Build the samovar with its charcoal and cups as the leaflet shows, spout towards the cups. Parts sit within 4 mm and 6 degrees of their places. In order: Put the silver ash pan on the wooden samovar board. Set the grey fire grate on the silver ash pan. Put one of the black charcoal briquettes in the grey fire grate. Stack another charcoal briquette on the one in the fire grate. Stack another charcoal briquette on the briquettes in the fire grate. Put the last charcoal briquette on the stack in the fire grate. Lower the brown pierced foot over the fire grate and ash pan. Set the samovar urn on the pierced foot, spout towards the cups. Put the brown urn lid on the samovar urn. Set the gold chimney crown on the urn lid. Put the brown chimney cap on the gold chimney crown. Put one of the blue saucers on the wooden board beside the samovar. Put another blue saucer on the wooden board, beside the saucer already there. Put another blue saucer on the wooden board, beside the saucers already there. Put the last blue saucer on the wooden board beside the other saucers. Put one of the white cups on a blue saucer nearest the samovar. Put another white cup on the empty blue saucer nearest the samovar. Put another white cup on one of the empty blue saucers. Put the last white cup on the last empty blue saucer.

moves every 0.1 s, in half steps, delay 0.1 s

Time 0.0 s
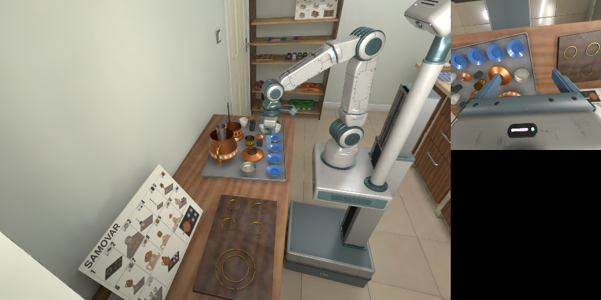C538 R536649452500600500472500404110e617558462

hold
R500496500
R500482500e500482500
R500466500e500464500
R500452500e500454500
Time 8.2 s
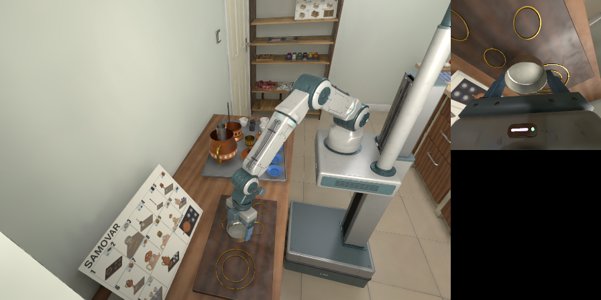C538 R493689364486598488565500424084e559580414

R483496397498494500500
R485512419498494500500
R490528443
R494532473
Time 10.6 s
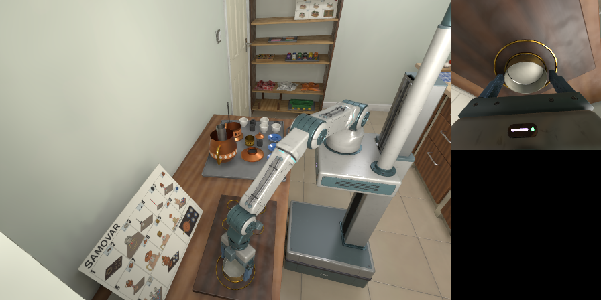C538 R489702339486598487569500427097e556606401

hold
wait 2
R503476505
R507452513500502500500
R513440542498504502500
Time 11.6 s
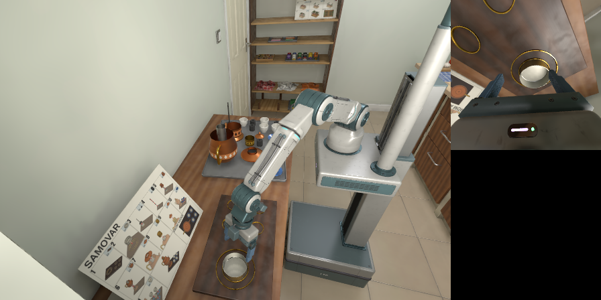C538 R493690353483598486565500424097e560585409

R531468608497512505500
R531468608497512505500
R528470606497512505500
R527472609496512503500
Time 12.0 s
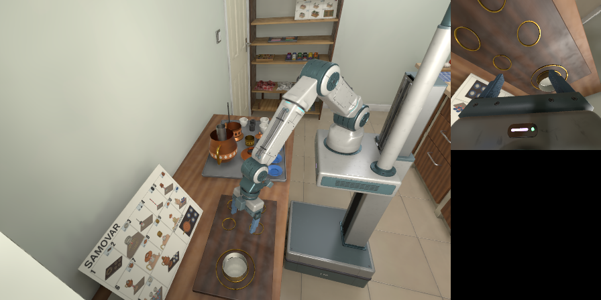C538 R499683375479596484559500419097e566567421

R523474610497512505500
R521476612497512505500
R520478612497512505460
R516482613497512505460
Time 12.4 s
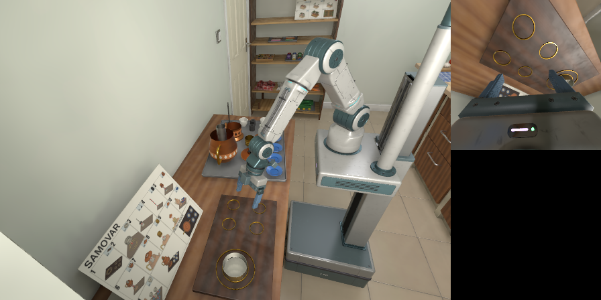C538 R504678397474595483552499414097e571556435

R512484614499514504463
R510488614499514504500
R508490615497514507500
R504492618497512507500
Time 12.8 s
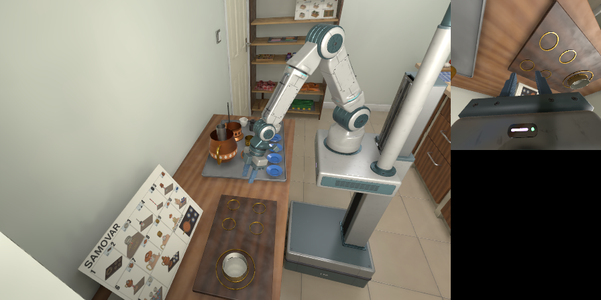C538 R507674421469594484543500410039e576549450

R500494616497514507500
R498498617497514507500
R498498617497514507500
R498498617497514507500
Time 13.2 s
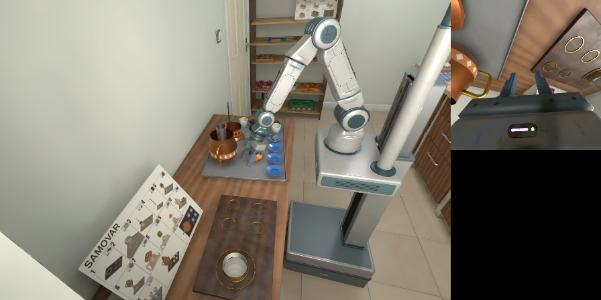C538 R507673445462592486534499406039e578547466

R498500617499514506500
R496500617499514506500
R496500617497514507500
R496498619498514509500
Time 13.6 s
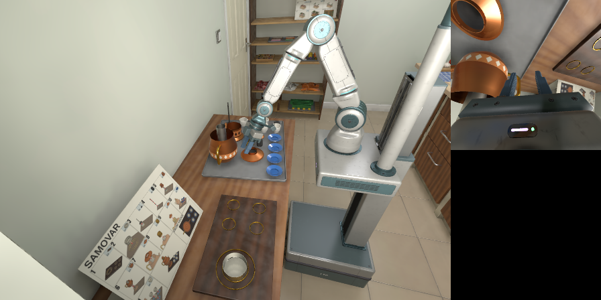C538 R507673469457589489525500403039e582547483

R496498619500514508500
R498500617500514508500
R498500617499514506500
R498498619499516506500
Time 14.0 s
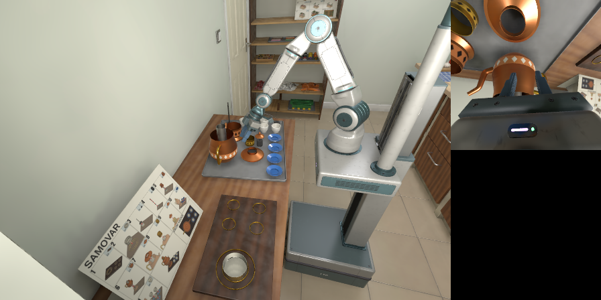C538 R506672494451587492515500401039e587551500

R498498617500514508500
R498498615500514508500
R498500619500514508500
R496500617500514508500
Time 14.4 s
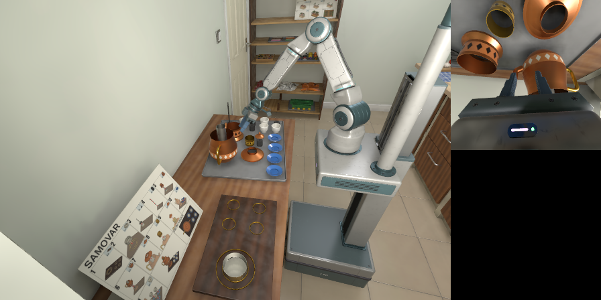C538 R505672518446584497505499400039e594556514

R498500617500514508500
R498498617502514508500
R498498619502514508500
R496498619502516508500
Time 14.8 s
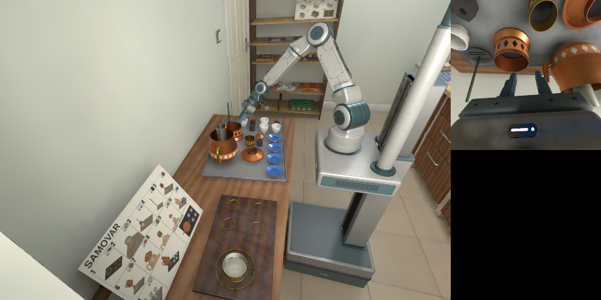C538 R505672543441581502495499400039e601563526

R498498619502516508500
R498498617502514508500
R497500613502514508500
R487508595501512506500e492542528
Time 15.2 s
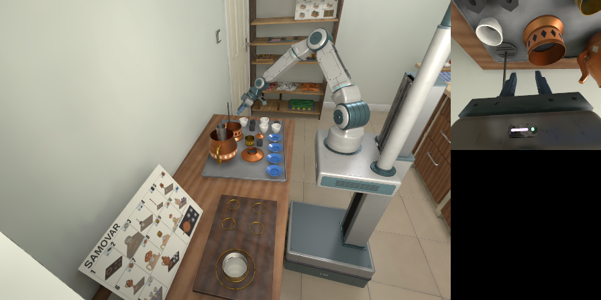C538 R504672567437578509485499401039e605571535

R476518568501508504500e476540521
R471522537
R475520516
R487512505
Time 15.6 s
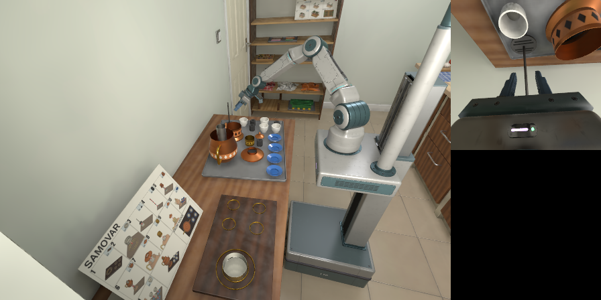C538 R500675582436576513479499402039e602580540

hold
R500500500
hold
hold
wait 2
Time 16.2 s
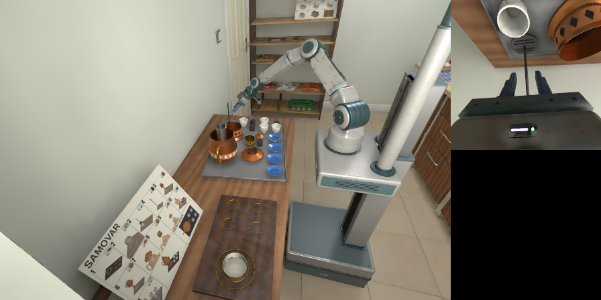C538 R498676583436575513479499402039e600581541

R488510502
R475520505
R464530505
R463530508
R465530507
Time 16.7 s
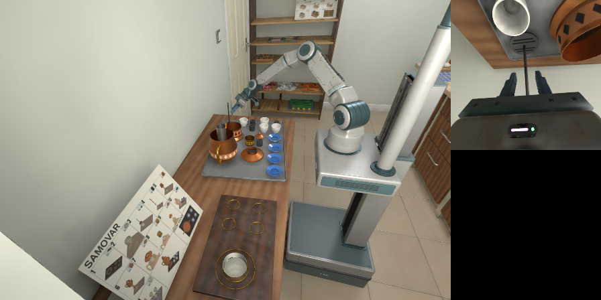C538 R494680584436576513479499402039e596585542

R467526507
R475522505
R480516504
hold
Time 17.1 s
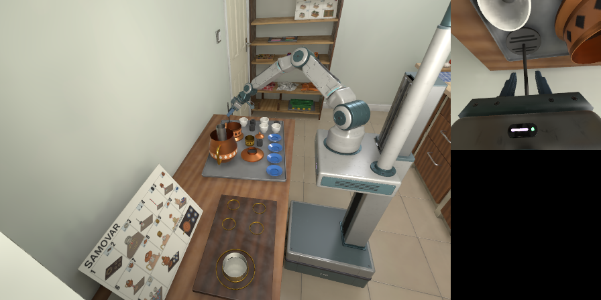C538 R487686585436576513479499402039e589592543

hold
hold
R500500500500500502461
hold
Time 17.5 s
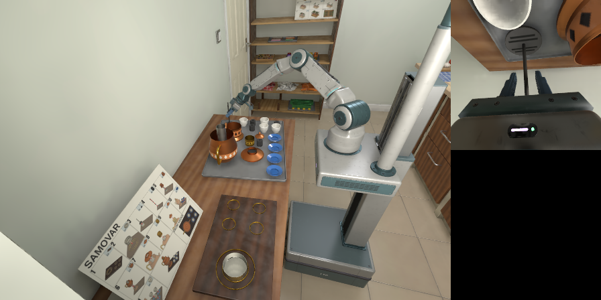C538 R486687586436576513479499402039e588593543

hold
hold
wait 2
R500476500
R502448498
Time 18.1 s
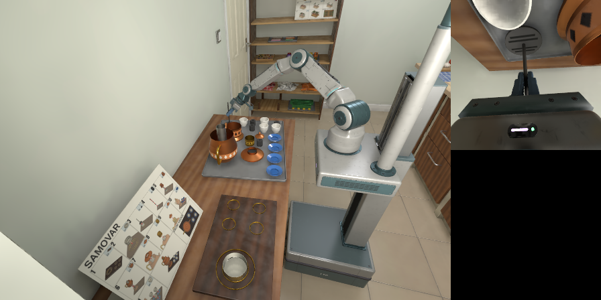C538 R486687586435575514479499402008e588593543

R502414489
R505396474500498500500
R509392457502494500500
R514400442500492500500
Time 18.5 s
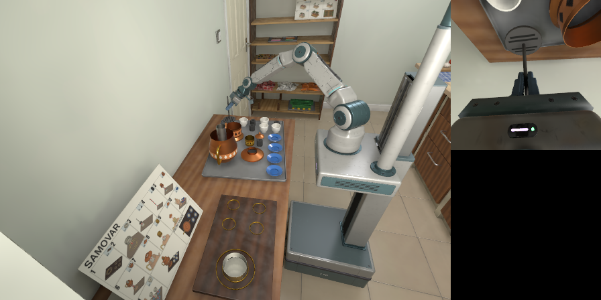C538 R486672583435575513479499402008e591583538

R519416425500490500500
R518428410500488500500
R521438404500486500500
R522442399500484500500
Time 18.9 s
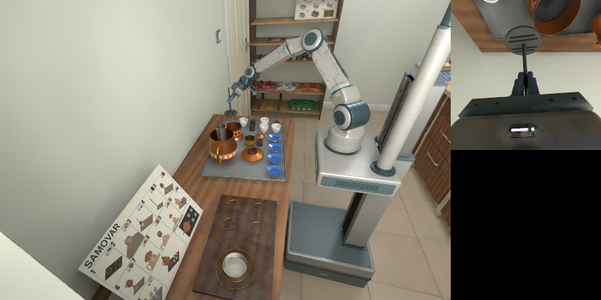C538 R490654569435575509486500401008e597567529

R524444399500484500500
R523446395500486500500
R521450394500486500500
R518454392500484500500
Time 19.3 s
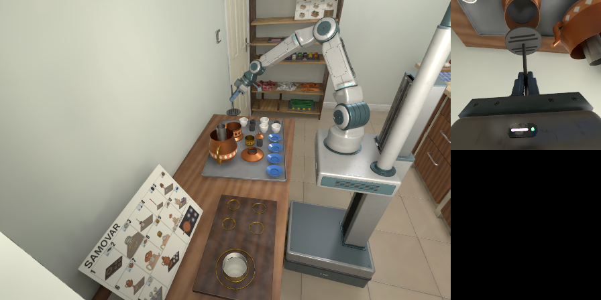C538 R494643548434575502496500400008e605556519

R516460390500482500500
R515466386498484502500
R511474385498484500500
R508480384500482500500
